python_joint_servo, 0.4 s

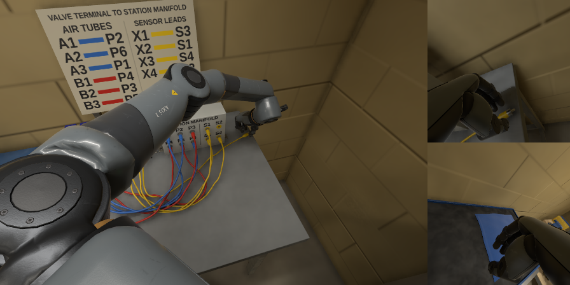R joints 101 128 -94 130 -108 103 -75, 348 -452 316, -1 1 -100, 3 -100 -1, 23, tips 17 27 123, 25 66 124, 6 66 125, -13 40 67. L joints 78 35 -105 42 -107 63 -71, 703 284 34, 8 -4 -100, -32 -95 1, 22, tips 17 -27 123, 25 -67 125, 6 -66 125, -13 -40 67. Torso joints 757. Base. Head 35 48. Camera 115 45 650, 55 38 -74, 57 -82 0
right.servo_j([1.768, 2.232, -1.649, 2.266, -1.887, 1.791, -1.317])
right.gripper.move(0.023)
right.move_thumb(0.017, 0.027, 0.123)
right.move_index(0.025, 0.066, 0.124)
right.move_middle(0.006, 0.066, 0.125)
right.move_ring(-0.013, 0.040, 0.067)
left.servo_j([1.355, 0.620, -1.833, 0.730, -1.872, 1.105, -1.235])
left.gripper.move(0.022)
left.move_thumb(0.017, -0.027, 0.123)
left.move_index(0.025, -0.067, 0.125)
left.move_middle(0.006, -0.066, 0.125)
left.move_ring(-0.013, -0.040, 0.067)
torso.move(0.757)
base.move(0.000, 0.000, 0.000)
head.move(0.612, 0.839)

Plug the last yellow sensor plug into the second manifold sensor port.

right.gripper.move(0.022)
right.move_thumb(0.016, 0.027, 0.124)
right.move_middle(0.006, 0.067, 0.124)
left.servo_j([1.315, 0.573, -1.828, 0.647, -1.874, 1.072, -1.256])
left.gripper.move(0.023)
left.move_index(0.026, -0.067, 0.125)
left.move_ring(-0.013, -0.040, 0.066)
head.move(0.610, 0.839)
